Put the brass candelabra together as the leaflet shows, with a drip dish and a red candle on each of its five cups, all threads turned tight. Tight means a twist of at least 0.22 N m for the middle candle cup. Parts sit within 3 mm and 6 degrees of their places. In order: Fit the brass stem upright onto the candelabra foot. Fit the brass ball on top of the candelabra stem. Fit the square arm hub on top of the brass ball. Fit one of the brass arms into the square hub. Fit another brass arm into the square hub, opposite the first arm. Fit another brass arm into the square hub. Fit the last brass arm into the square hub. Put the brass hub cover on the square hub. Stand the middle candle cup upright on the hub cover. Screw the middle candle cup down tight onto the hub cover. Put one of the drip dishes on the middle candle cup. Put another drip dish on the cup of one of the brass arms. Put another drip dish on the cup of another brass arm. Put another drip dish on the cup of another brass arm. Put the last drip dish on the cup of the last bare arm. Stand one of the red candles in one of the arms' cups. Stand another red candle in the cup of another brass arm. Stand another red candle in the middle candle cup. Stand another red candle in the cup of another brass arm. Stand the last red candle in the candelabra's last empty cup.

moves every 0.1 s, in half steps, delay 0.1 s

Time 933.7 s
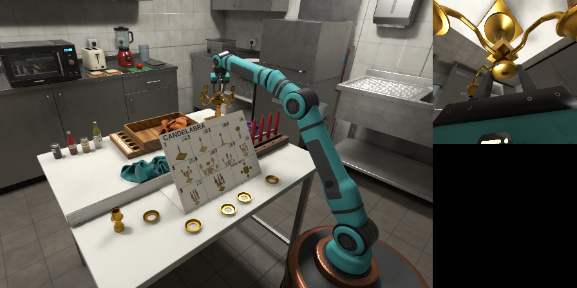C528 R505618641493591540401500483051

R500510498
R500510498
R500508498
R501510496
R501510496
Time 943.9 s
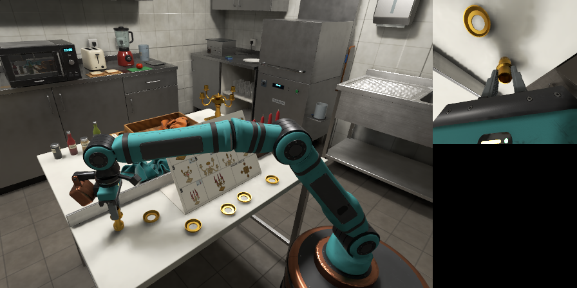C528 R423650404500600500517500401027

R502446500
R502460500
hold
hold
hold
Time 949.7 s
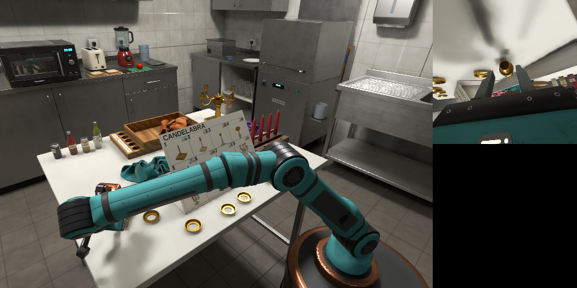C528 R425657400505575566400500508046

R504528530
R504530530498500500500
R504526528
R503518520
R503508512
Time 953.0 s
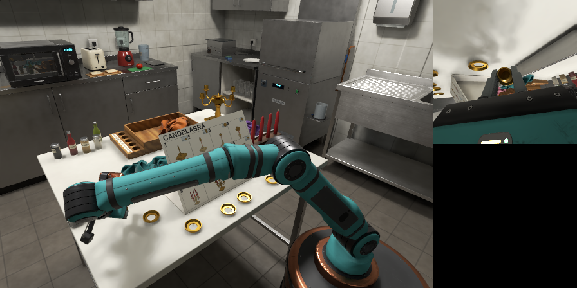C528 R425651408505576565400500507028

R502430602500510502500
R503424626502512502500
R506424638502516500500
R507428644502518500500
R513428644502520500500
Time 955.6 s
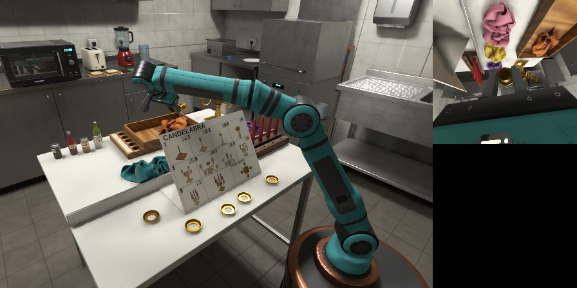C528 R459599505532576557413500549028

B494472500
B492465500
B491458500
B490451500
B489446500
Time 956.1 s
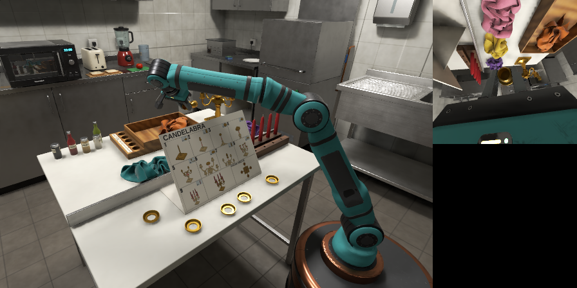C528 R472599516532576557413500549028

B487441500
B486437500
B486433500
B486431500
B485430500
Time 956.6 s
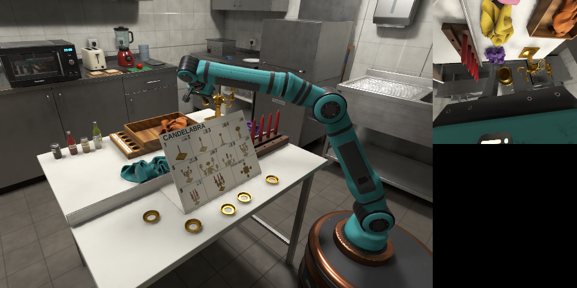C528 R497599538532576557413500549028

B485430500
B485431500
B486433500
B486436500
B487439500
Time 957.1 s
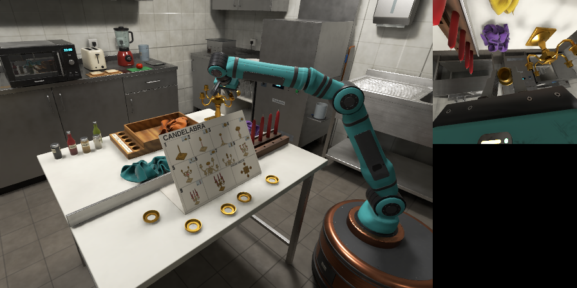C528 R525599563532576557413500549028

B488443500
B489449500
B490455499
B492462499
B494469500
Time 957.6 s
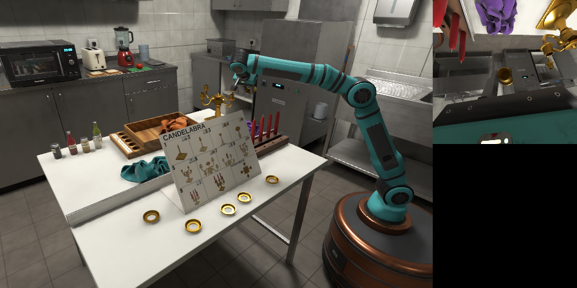C528 R548599583532576557413500549028

B495477500
B497485500
B499493500
B504498500
B512498500
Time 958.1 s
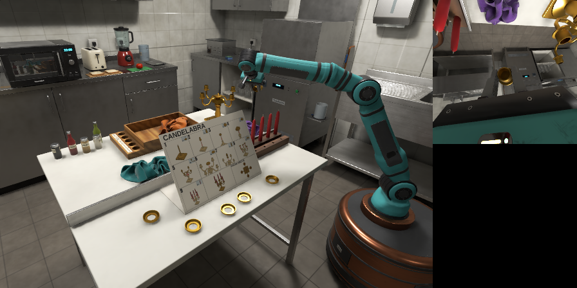C528 R556599591532576557413500549028

B524495501
B534492501
B543489501
B550488501
B555487501
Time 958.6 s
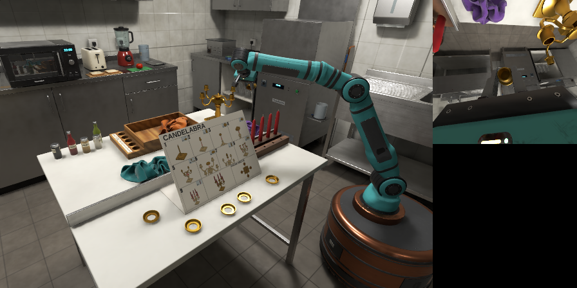C528 R547599601532576557413500549028

B558486501
B559486501
B559486501
B556487501
B551488501
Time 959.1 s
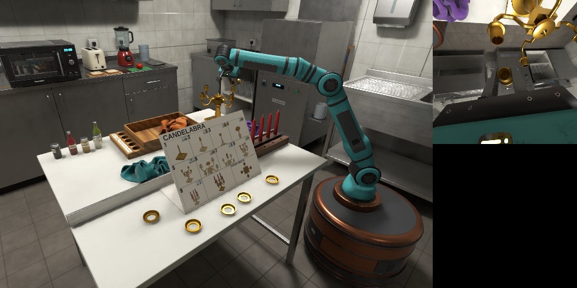C528 R526599625532576557413500549028

B543489500
B535491500
B525494500
B515497500
hold
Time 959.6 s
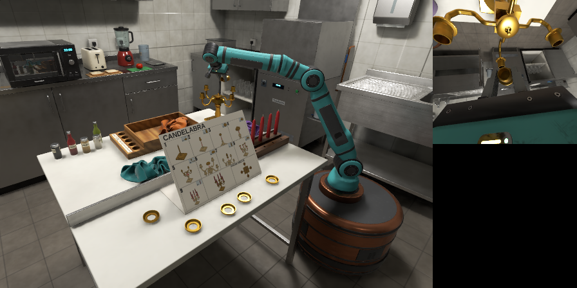C528 R512599642532576557413500549028

hold
hold
hold
R501498502498492501500
R500496500495482503500
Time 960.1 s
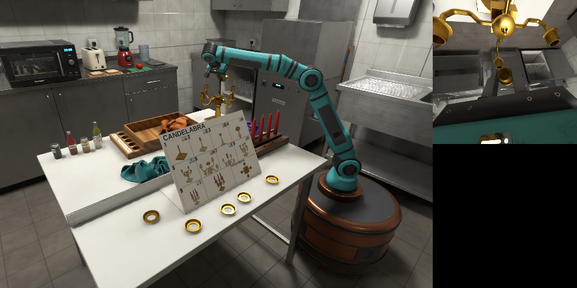C528 R511599643532576557413500549028

R497494499489464506500
R492496502483444506500
R489498500476426506500
R489498498472412505500
R488496494470404503500
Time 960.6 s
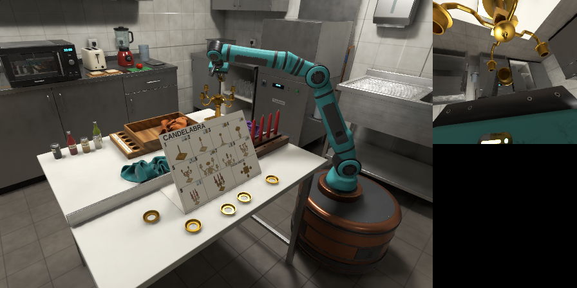C528 R509599643514582556402501522028

R489496493470400499500
R490498491468400494500
R494500491469400490500
R497500490471400485500
R500498491476400480500
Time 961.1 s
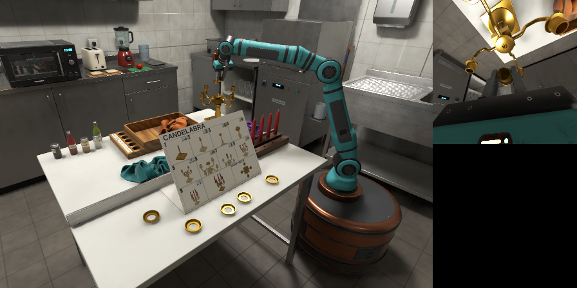C528 R507600641483593533412501452028

R503498492480400477500
R506498492482400473500
R508500494486400471500
R509500495490400469500
R510500499495400468500
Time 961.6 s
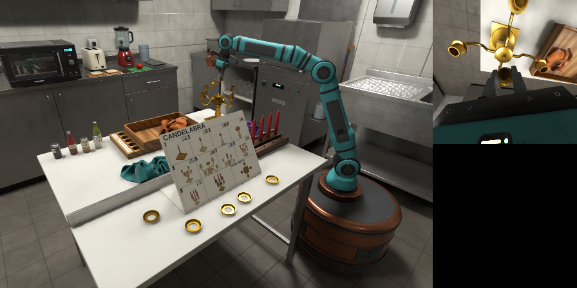C528 R507600639487599506467501406028

R510498500500400467500
R510498502504400466500
R510498503507400467500
R509498506514400468500
R507498509518400473500
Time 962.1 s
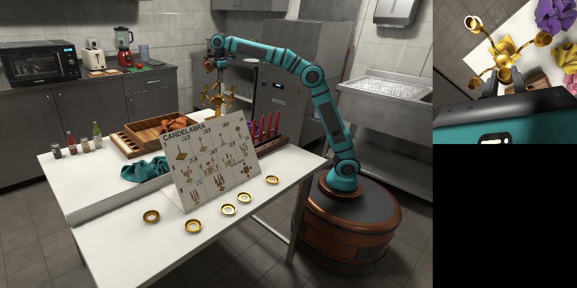C528 R508601639508600505539501408028

R505496510522400476500
R502496510525400479500
R501494510529400482500
R499494510530400487500
R495494509532400492500
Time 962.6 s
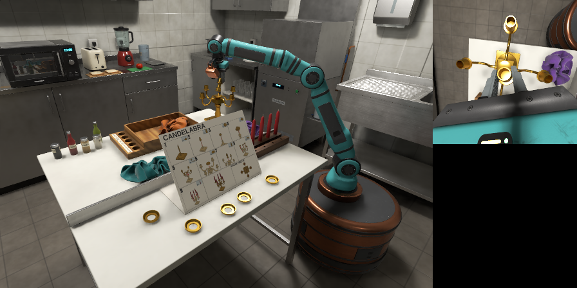C528 R508601641513595529591501458028

R492494509533400498500
R491494505533400503500
R490492504532400508500
R490492501530400513500
R489492497528402517500
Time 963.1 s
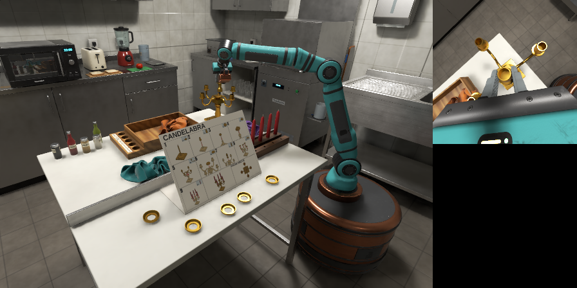C528 R506601643485584551596500529028

R489494495523412517500
R492494494518426517500
R495500496511450512500
R500506497505470509500
hold
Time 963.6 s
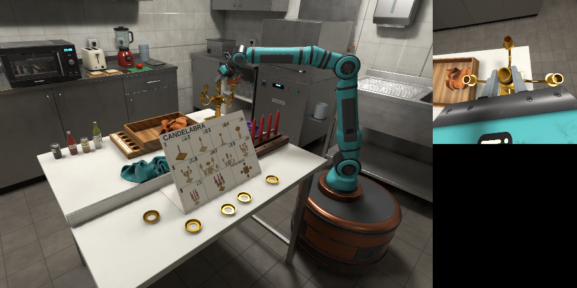C528 R503601642447573543562499578028

hold
hold
hold
R503498500
R503500500499500498500
R503504500498500497500
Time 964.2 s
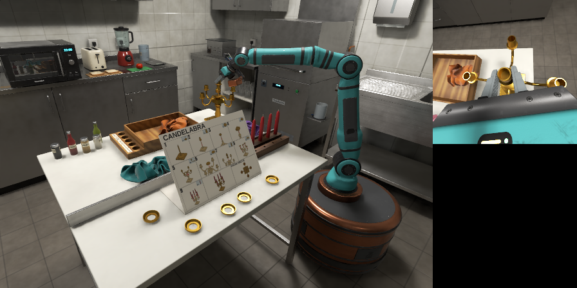C528 R503602642443572540558500582028

R503506500
R503508500
R504508499
R504510499
R503496500
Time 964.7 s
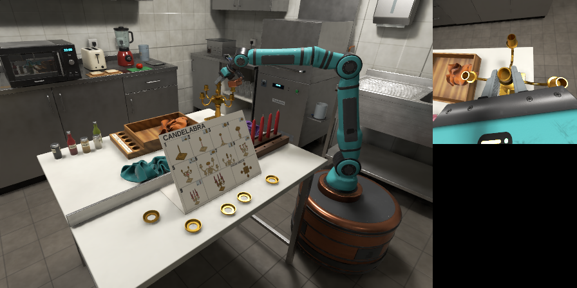C528 R503603642443572540558500582028

hold
hold
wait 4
R503498500
R503500500
hold
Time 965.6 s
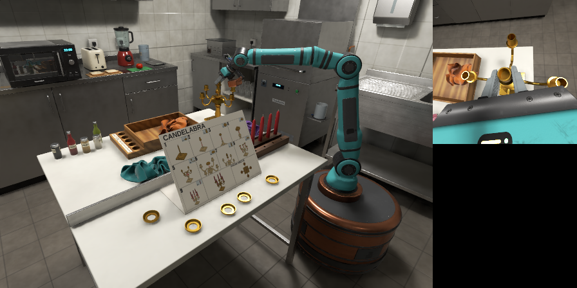C528 R503603642444573540558500582028

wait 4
R504500502
R504500499
R502502499
hold
R500500500
R500500503
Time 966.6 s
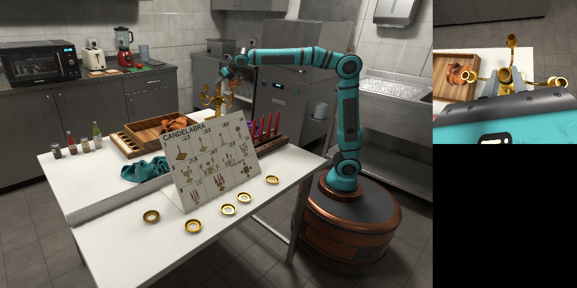C528 R503603642444572540558500582028

hold
R502500503
hold
R505500504
hold
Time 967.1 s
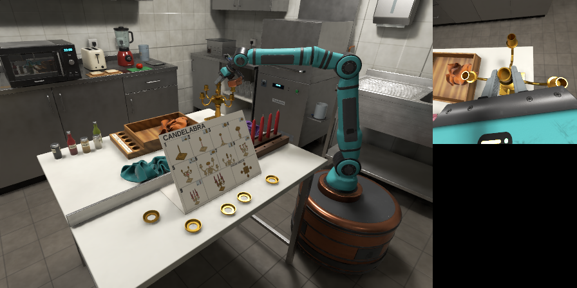C528 R503603642444573539558500582028

R506500501
R507500500
hold
R506500498
R502500496
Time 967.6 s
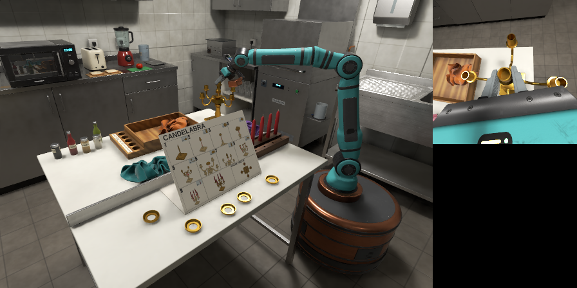C528 R504603642444572540558500582028

R499500496
hold
R498500497
R503496500
R503498500
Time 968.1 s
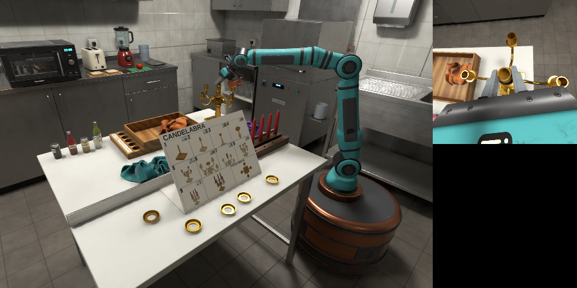C528 R503604642445573540558499581028

hold
R503500500500500500500
R503502500
R503502500502500499500
R504502499
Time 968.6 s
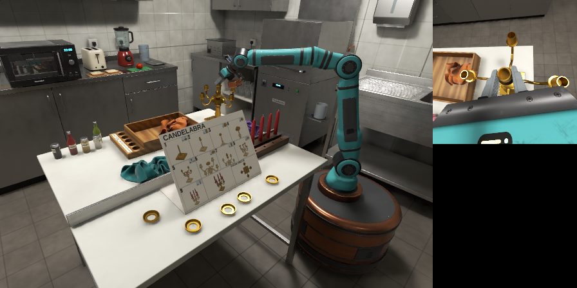C528 R503605642445573540558499582028

R504500499
R506500501
R503502500
R503504500500500500500
hold
R502504499498500501500
R502502499
R501502502
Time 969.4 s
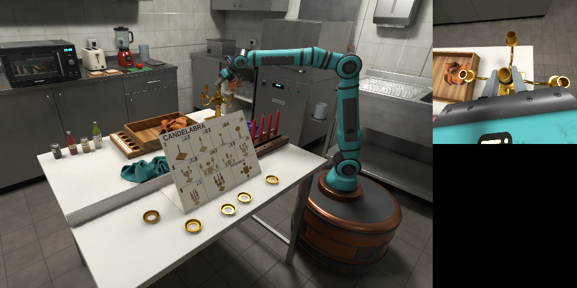C528 R503606642444573540558499582028

R501500502
R501500502501500502500
R503496500500500500500
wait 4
R503498500500500500518
hold
hold
hold
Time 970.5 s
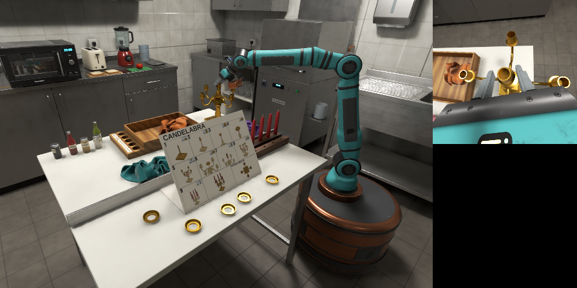C528 R503606642444573540558500582046

R504494499
R511486495
R517478490499500498500
R527466483497500495500
R527460483491500487500
R519462489479500471500
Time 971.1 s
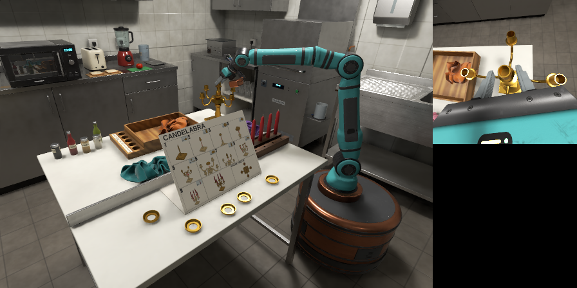C528 R506603640445574539558499582046

R508470497466500455500
R495478503456500441500
R492482506451500434500
R491488509455500436500
R491494509460500445500
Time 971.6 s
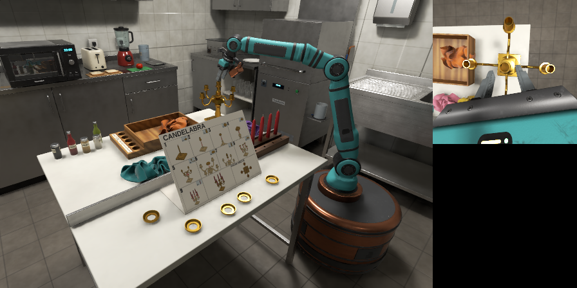C528 R507597639472594520558500581046

R496504508471500459500
R499512506481500474500
hold
hold
hold
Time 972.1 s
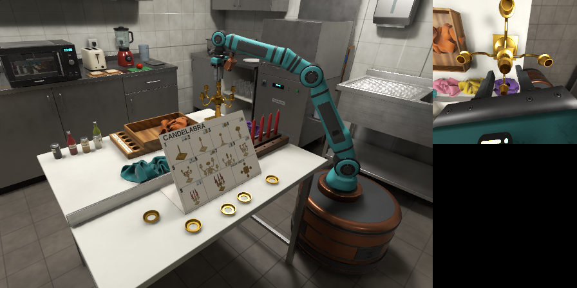C528 R505598641499600501558500582046

hold
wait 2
R503498500
R501500502
hold
hold
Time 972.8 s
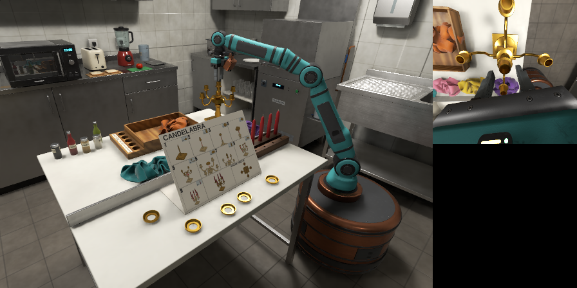C528 R505598641500600500558500582046

hold
hold
R504506499
R504516499
R504528499
R504534502
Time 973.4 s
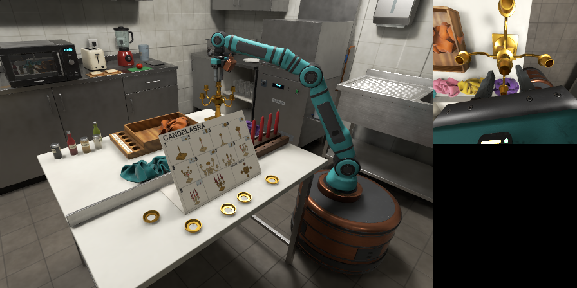C528 R505600641500600500558500582046

R504534502
R503528500
R504516499
hold
hold
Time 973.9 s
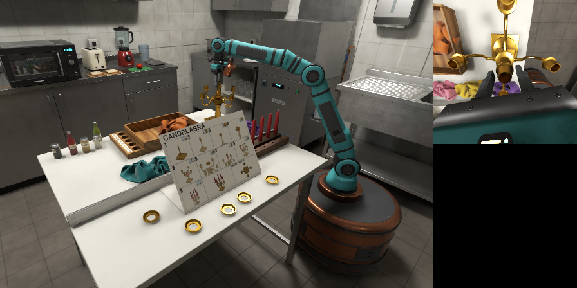C528 R505607641500600500558500582046

R503498500
R503498500500500500460
R503498500500500500460
R503496500500500500465
hold
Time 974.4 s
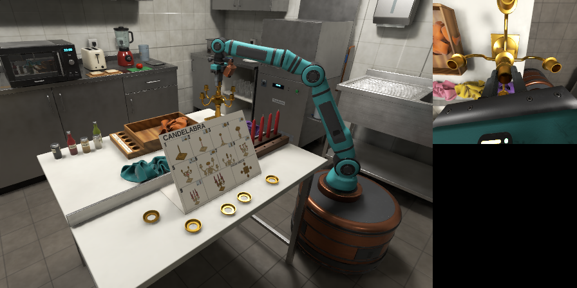C528 R505607641500600500558500582028

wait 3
R503496500500544500500
R503496500500590500500
R503496500500624500500
R504496501500634500500
R503496502500636500500
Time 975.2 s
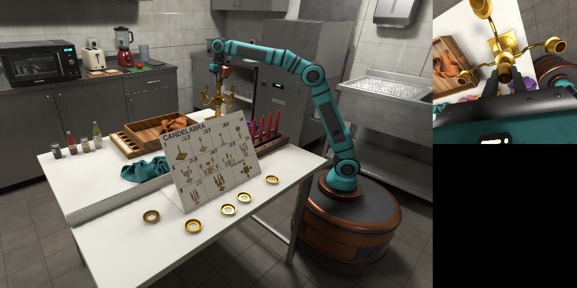C528 R505607641500600500590500544028

R504496501500636500500
R502496500500636500500
R502496502500636500500
R502498501500636500500
R503498501500636500500
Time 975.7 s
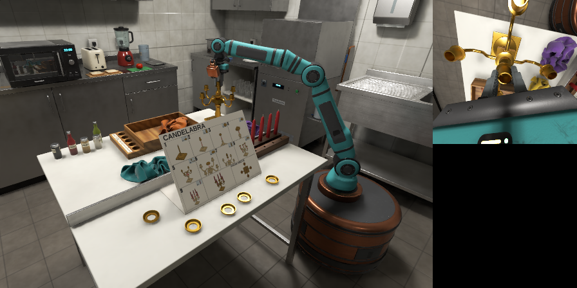C528 R505607641500600500585500448028

R503498500500638500500
R502498501500638500500
R502498501500638500500
R502498501500636500500
R502498502500636500500
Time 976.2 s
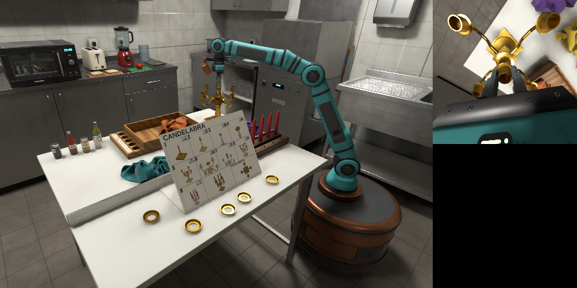C528 R505607641500600500501500400028

R502498502500636500500
R502498501500638500500
R503498501500638500500
R501498502500638500500
R502498501500636500500
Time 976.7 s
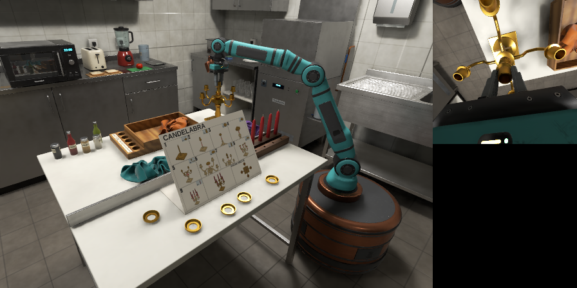C528 R505607641500600500416500446028

R504498502500636500500
R501498502500636500500
R502498502500636500500
R502498502500638500500
R503498501500638500500
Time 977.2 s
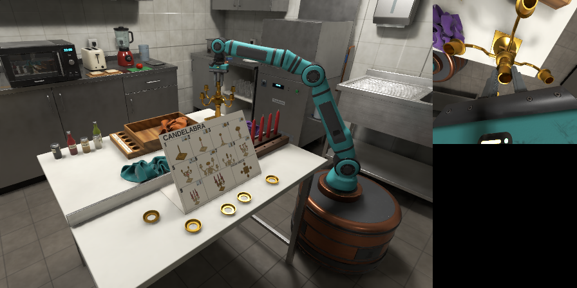C528 R505607641500600500409500541028

R504498502500638500500
R503498503500636500500
R503498502500636500500
R504498502500616500500
R504498501500574500500
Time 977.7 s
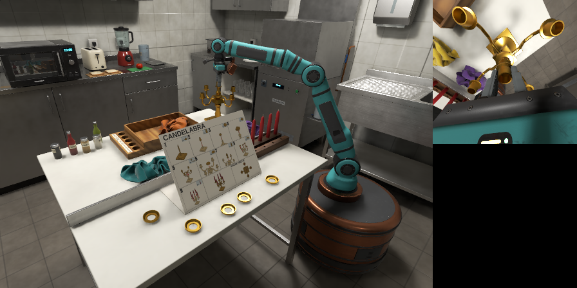C528 R505607641500600500486500599028

R504498502500534500500
hold
hold
hold
R502496502500500500510
hold
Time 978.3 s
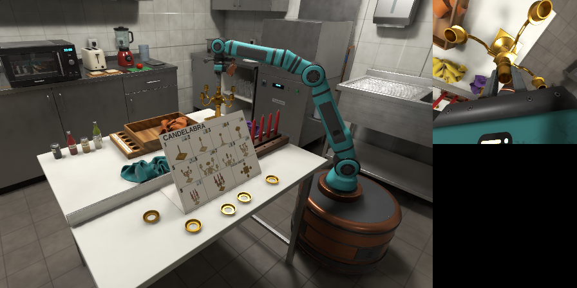C528 R505607641500600500509500600028

hold
R504498500
R504498500500494500500
R504498500500458500500
R504496500500416500500
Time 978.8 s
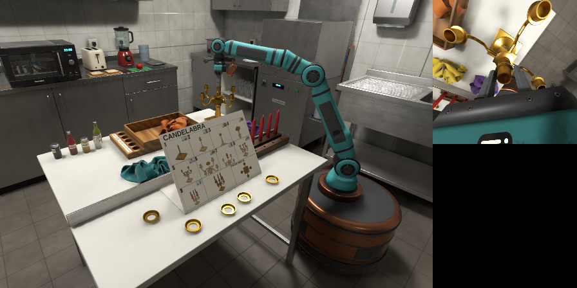C528 R505607641500600500509500600038

R502496500500382500500
R502496500500368500500
R502498501500362500500
R504498500500362500500
R504496501500362500500
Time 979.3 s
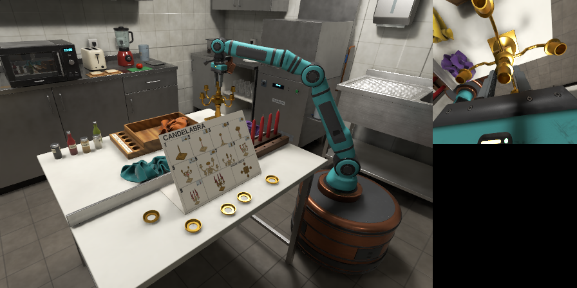C528 R505608641500600500436500577038

R503496500501362502500
R503496501501362502500
R502496499501362502500
R504496500500362500500
R504498501500362500500
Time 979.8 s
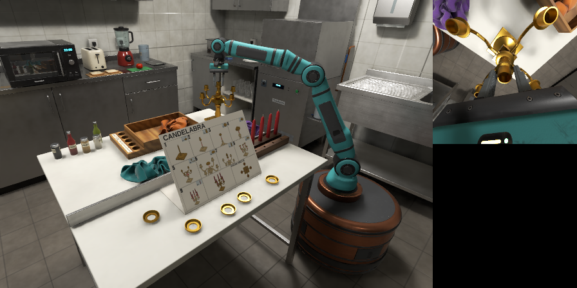C528 R505607641500600500401500486038

R504498501500362500500
R503498499500362500500
R503496500500362500500
R503496500498362501500
R503496501498362501500
